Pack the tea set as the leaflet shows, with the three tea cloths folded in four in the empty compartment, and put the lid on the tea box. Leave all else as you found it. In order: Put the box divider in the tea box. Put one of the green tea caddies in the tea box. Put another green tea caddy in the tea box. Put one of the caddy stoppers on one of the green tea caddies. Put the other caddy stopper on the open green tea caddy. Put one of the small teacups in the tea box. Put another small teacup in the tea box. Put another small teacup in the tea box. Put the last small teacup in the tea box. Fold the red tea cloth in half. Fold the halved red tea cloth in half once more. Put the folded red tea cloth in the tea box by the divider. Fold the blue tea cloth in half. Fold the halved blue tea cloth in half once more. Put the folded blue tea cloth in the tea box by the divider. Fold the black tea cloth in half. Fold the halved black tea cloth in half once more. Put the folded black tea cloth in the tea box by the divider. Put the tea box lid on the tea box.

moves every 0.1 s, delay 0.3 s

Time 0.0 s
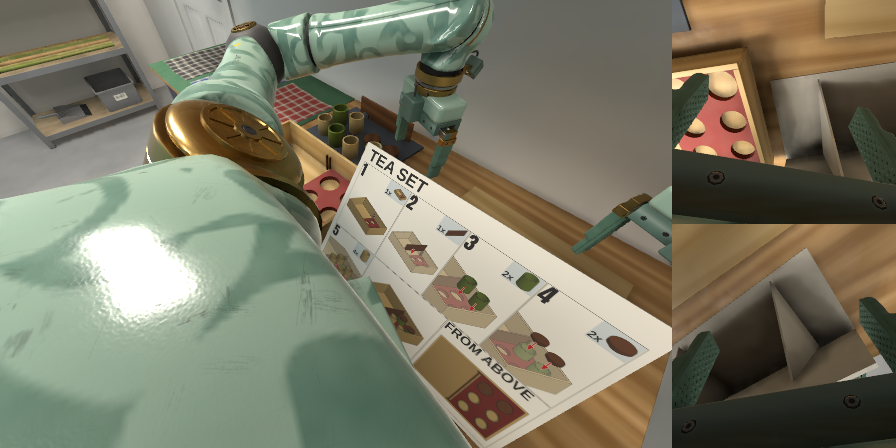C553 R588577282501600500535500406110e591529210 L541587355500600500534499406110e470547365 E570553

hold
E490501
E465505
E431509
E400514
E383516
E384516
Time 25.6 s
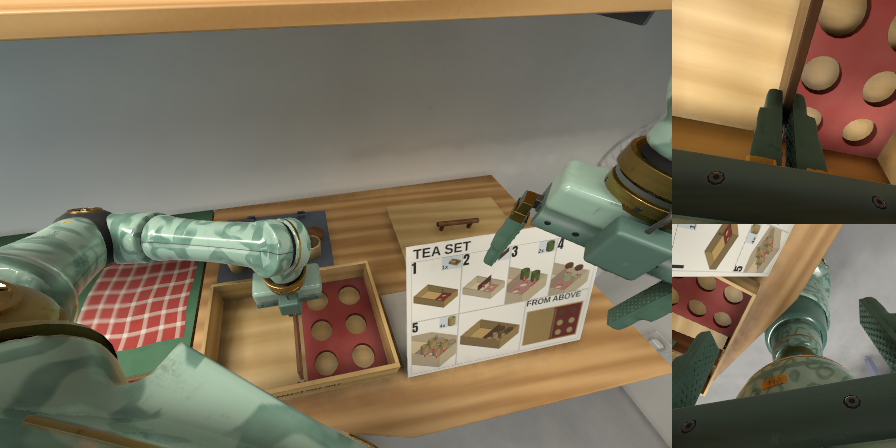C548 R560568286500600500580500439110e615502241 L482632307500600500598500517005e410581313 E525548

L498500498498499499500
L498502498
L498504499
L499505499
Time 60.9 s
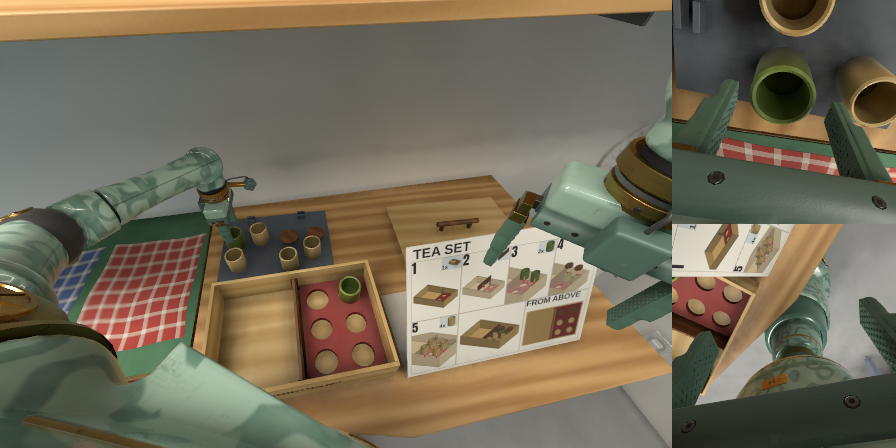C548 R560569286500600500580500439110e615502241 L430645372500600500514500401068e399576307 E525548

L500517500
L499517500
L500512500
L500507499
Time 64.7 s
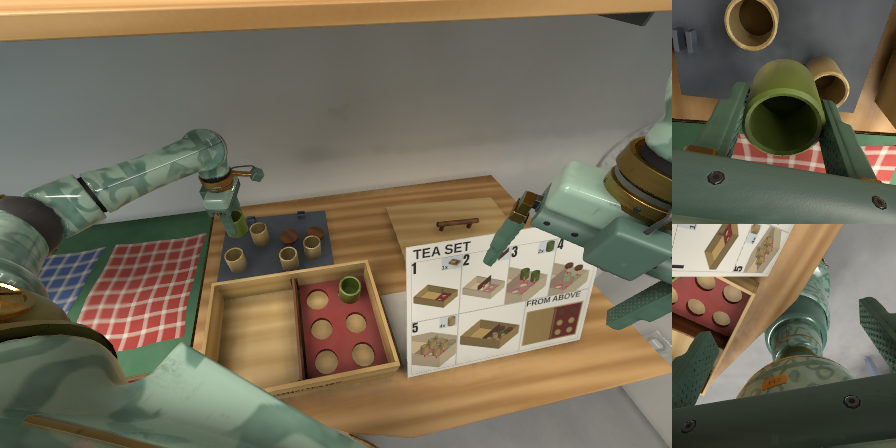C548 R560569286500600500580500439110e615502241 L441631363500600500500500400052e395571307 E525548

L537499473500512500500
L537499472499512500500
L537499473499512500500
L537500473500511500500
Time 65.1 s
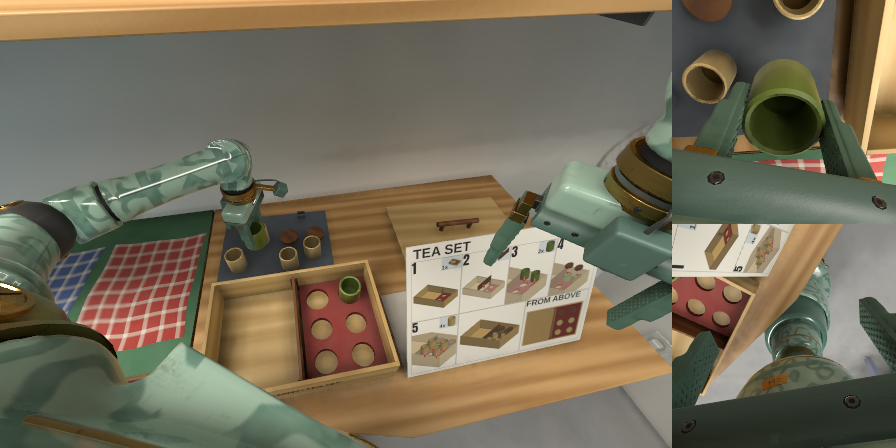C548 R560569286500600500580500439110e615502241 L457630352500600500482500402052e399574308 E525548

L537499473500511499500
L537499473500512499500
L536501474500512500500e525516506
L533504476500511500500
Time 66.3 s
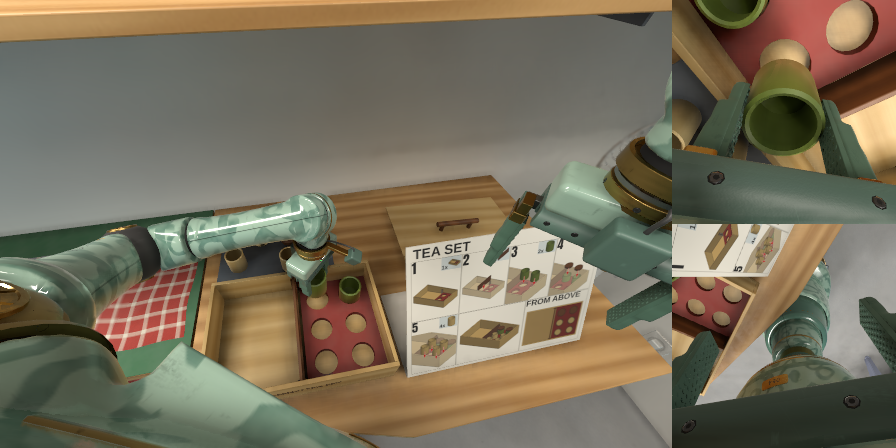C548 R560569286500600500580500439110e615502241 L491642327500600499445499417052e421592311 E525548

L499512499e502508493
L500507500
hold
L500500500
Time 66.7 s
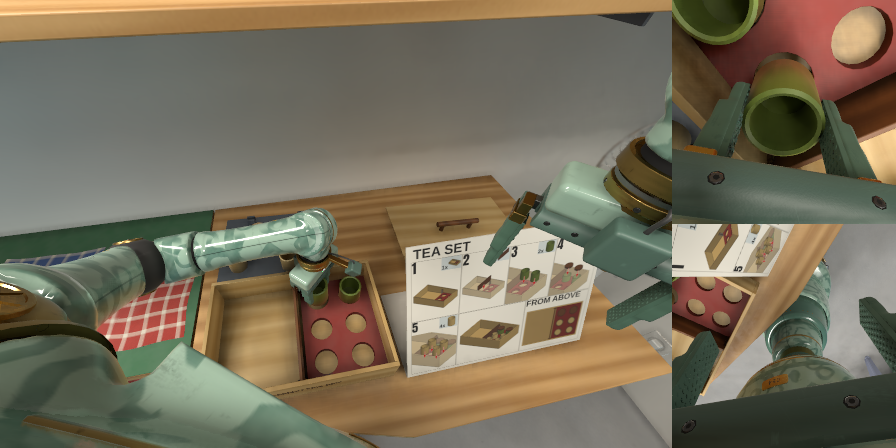C548 R560569286500600500580500439110e615502241 L492649327500600499445499417052e422595308 E525548

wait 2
L499501500
L499503500
L500503499
L500503499
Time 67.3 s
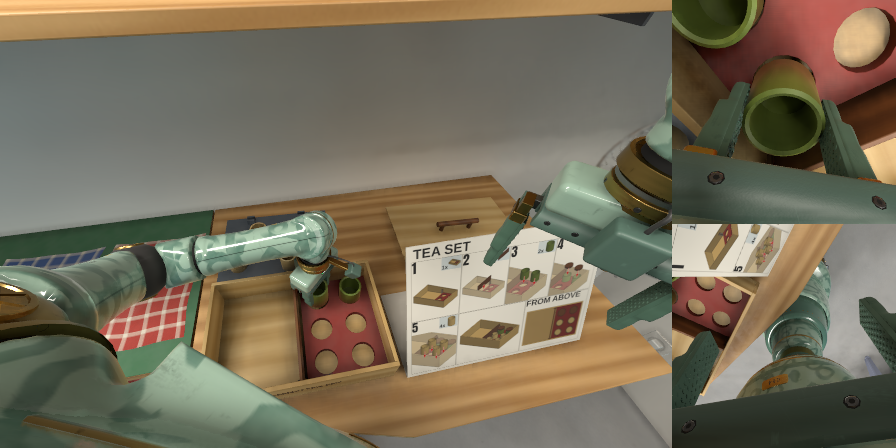C548 R560569286500600500580500439110e615502241 L492650327500600499445499417052e422596307 E525548

L500503499
L500504500
L500505500
L500506500
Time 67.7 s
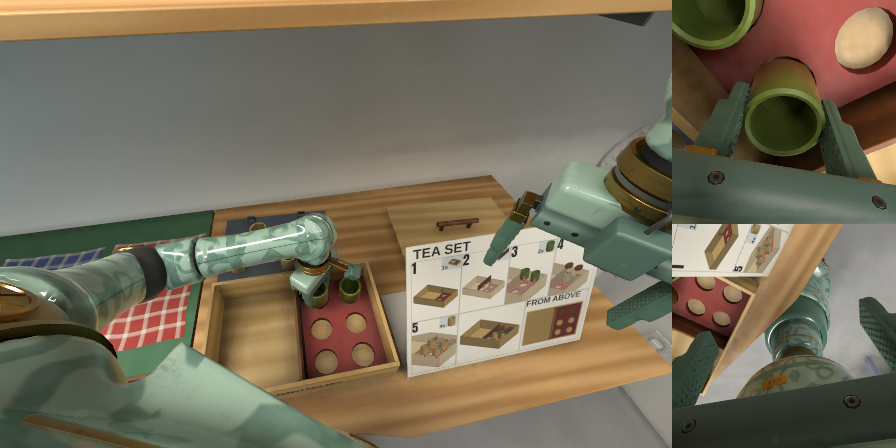C548 R560569286500600500580500439110e615502241 L491652327500600499445499417052e422596307 E525548

L500505499
L500504499
L500503500
L500502500
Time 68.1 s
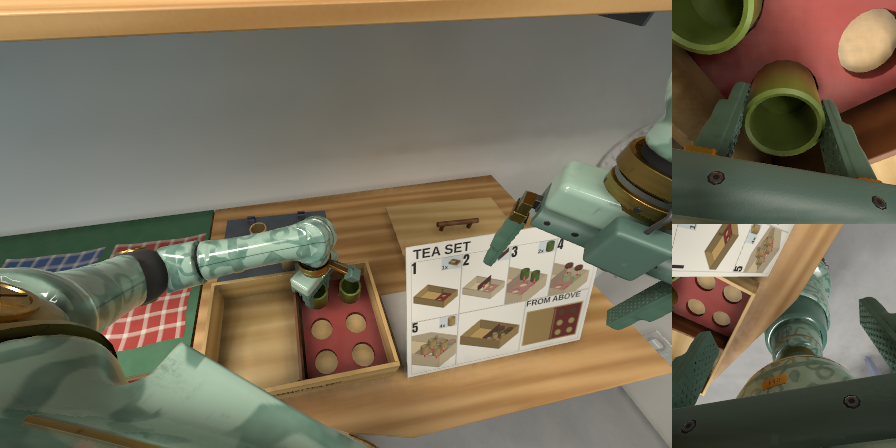C548 R560569286500600500580500439110e615502241 L492654327500600499445499417052e422597306 E525548

hold
hold
L500502500500500500510
hold
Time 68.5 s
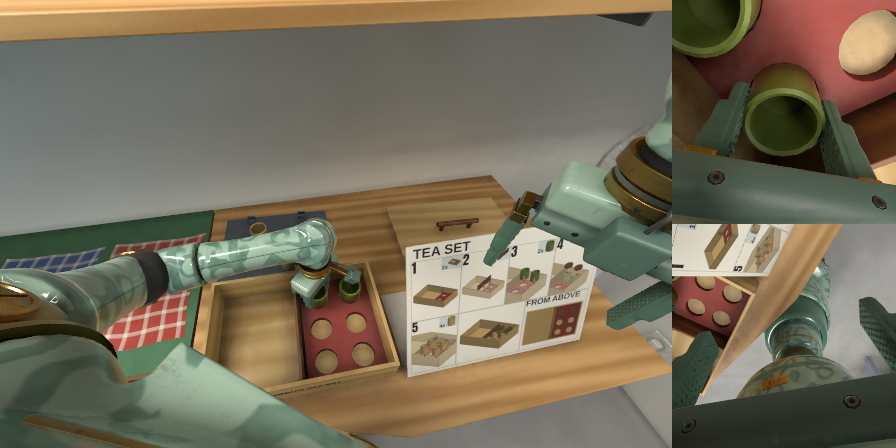C548 R560569286500600500580500439110e615502241 L492655327500600500445500417052e422598306 E525548

hold
hold
hold
hold
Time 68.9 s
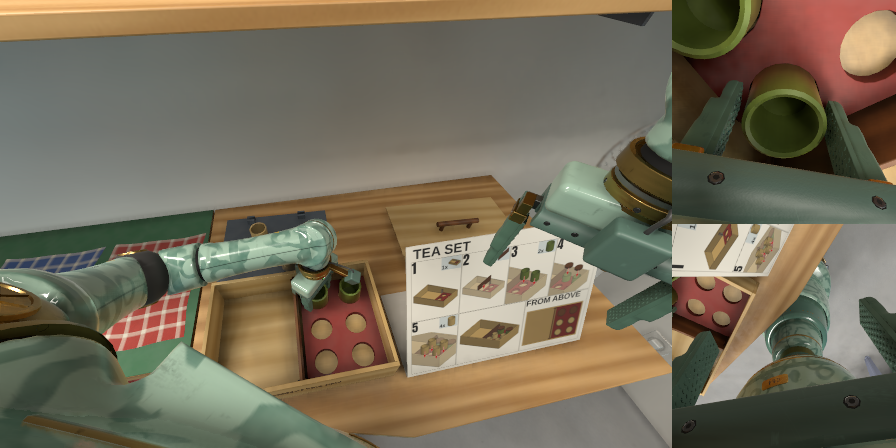C548 R560569286500600500580500439110e615502241 L492656327500600500445500417062e422598305 E525548

L499496500
L499491500
L500484500
L500478500
L499473501
L498470505500498500503
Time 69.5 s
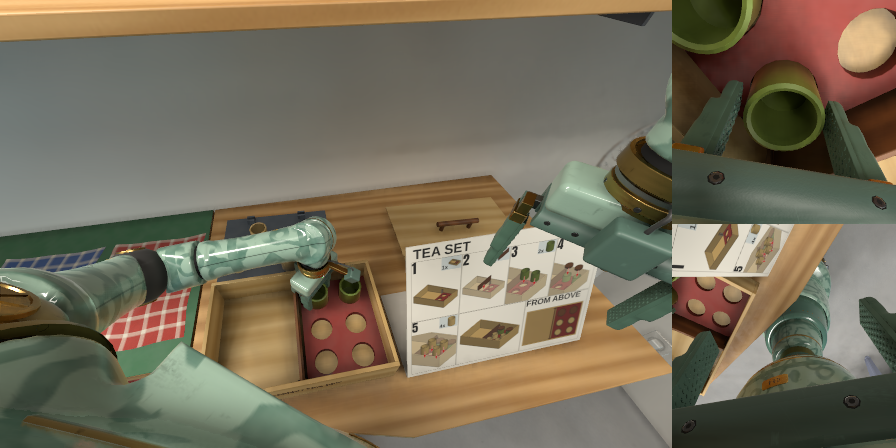C548 R560569286500600500580500439110e615502241 L492652327500600500445500417062e422596307 E525548

L494472512500495500500
L490476519500493500500
L487483527500490500500
L484489533500487500500
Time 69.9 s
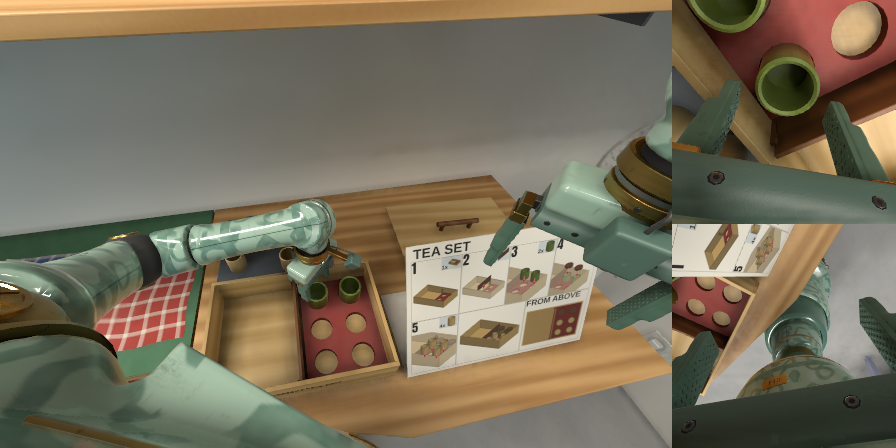C548 R560569286500600500580500439110e615502241 L490640329500600500448500415065e420591311 E525548

L482495535500485500500e496494503
L482499535500484500504
L482502535500484501500
L482502535501485501500
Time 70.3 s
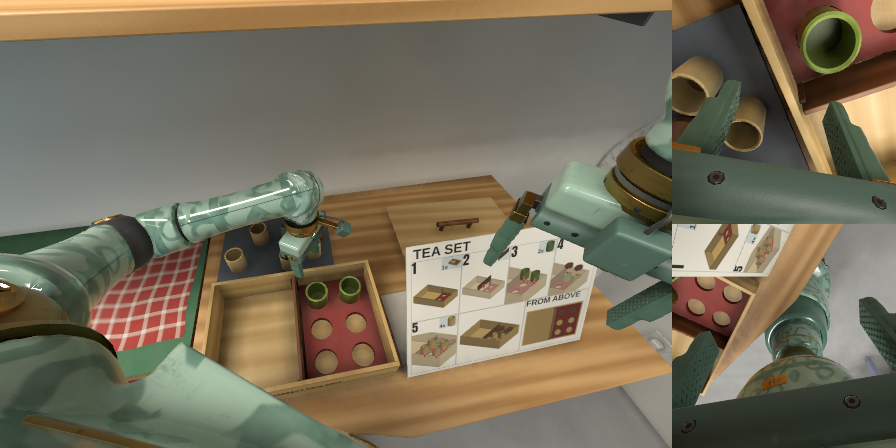C548 R560569286500600500580500439110e615502241 L484635342500600500463500407065e417586314 E525548

L482502535501485500500
L482502535501484500500
L483503534500485500500
L484505532500486500503
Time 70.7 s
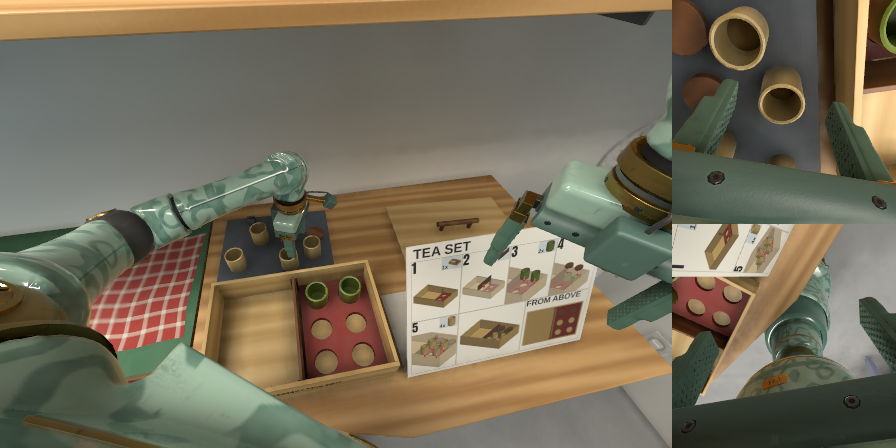C548 R560568286500600500580500439110e615502241 L476636357500600500485500401069e417584315 E525548

L487509527501488500500
L490513523501490500500
L494515517501494500500
L497516512501496500500
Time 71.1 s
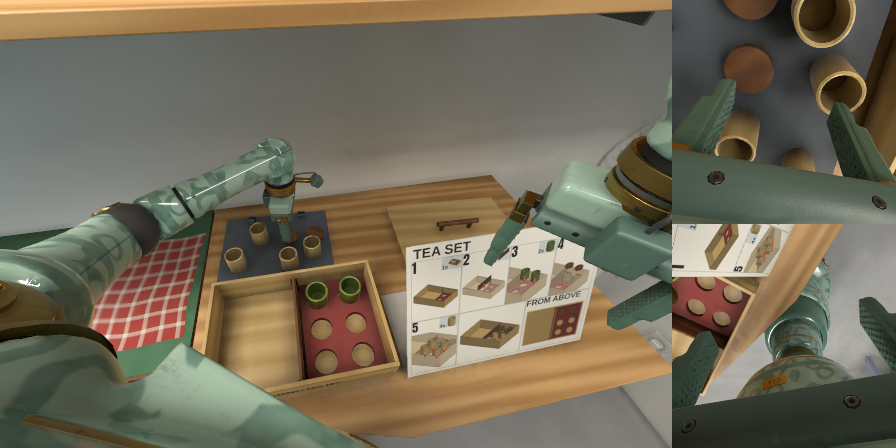C548 R560568286500600500580500439110e615502241 L470639371500600499506499400072e421583317 E525548

L499513507
L500508504501499500500
hold
L500501500
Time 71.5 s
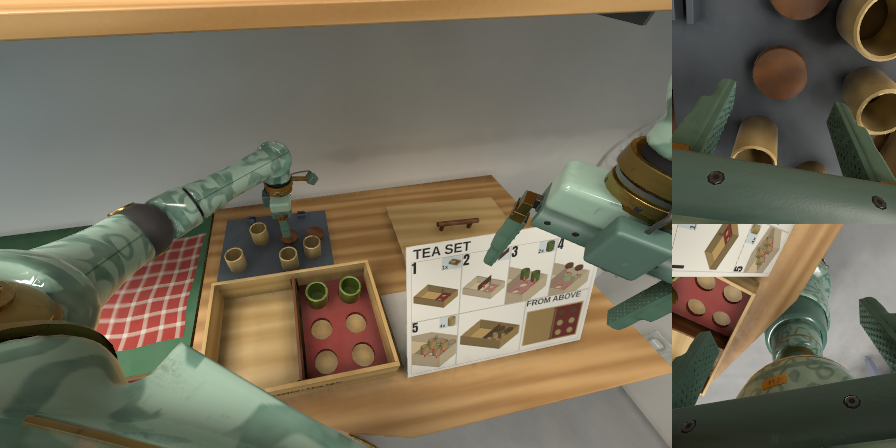C548 R560568286500600500580500439110e615502241 L468645377500600499514499401072e425584318 E525548

hold
hold
L500502499
L500504499
L500509499499499501500
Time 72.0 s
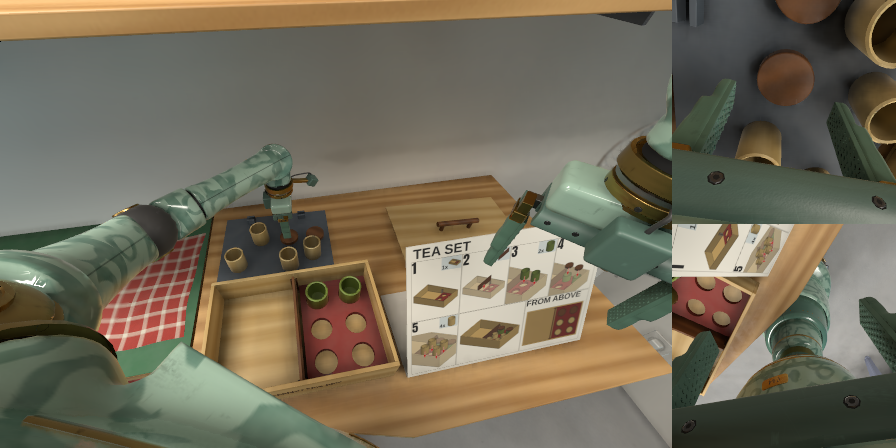C548 R560568286500600500580500439110e615502241 L468646377500600500514500401072e426585318 E525548

L501513499499499501497
L501517499
L500519499
L500518499
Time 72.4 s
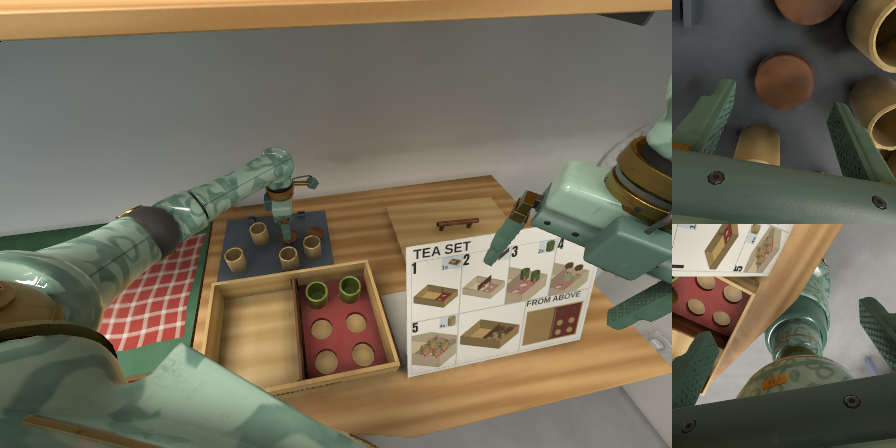C548 R560568286500600500580500439110e615502241 L468650377499600499515499401069e427586318 E525548

L499515500
L500511500
L500507500
L500503499
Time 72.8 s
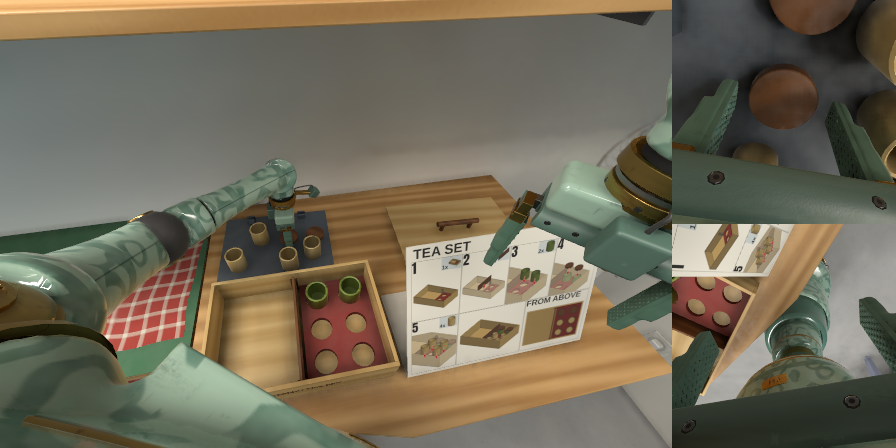C548 R560568286500600500580500439110e615502241 L468657377499600499515499401069e430588317 E525548

hold
hold
hold
L500499500500500500493
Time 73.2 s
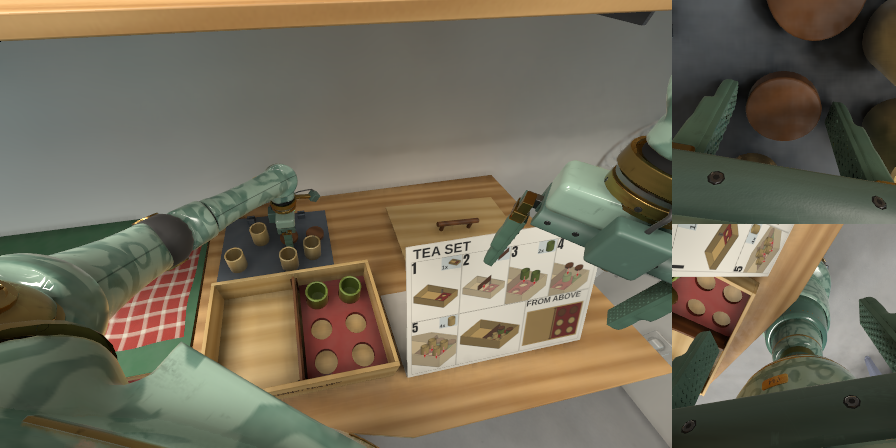C548 R560568286500600500580500439110e615502241 L468659377499600499515499401069e431589317 E525548

hold
L500499500500500500493
hold
L500500500500500500493
hold
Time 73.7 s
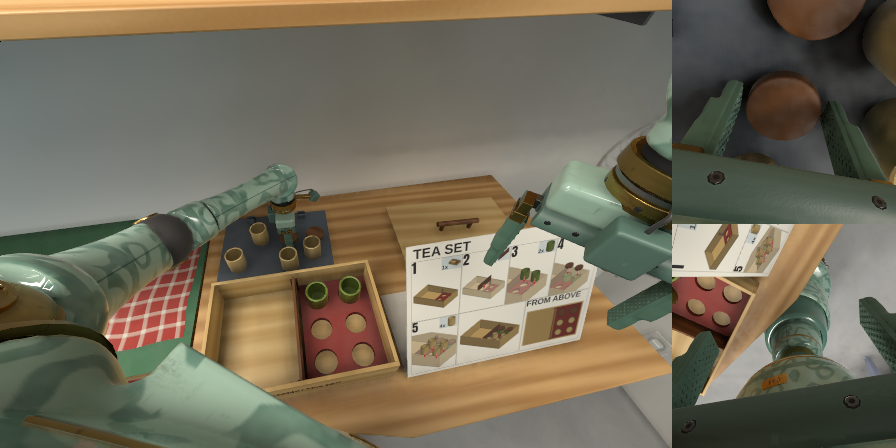C548 R560568286500600500580500439110e615502241 L468659377499600499515499401055e431589317 E525548

L500500499500500500493
hold
L500500500500500500493
hold
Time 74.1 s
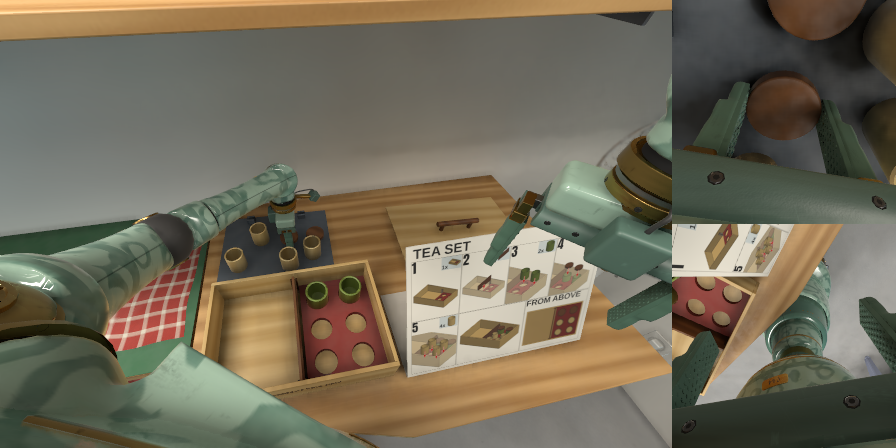C548 R560568286500600500580500439110e615502241 L468659377499600499515499401052e431589317 E525548

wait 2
L499497500
L499493499
L500486499
L501479499501501500500
L502471498
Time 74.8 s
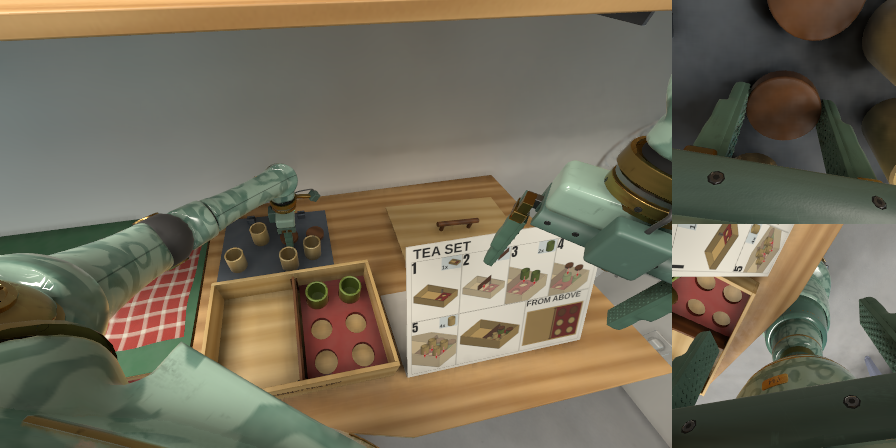C548 R560568286500600500580500439110e615502241 L468659377499600499515499401052e430588317 E525548

L503466496500502499500
L507465493500504499500
L511469489500507500500
L517477482500509500500
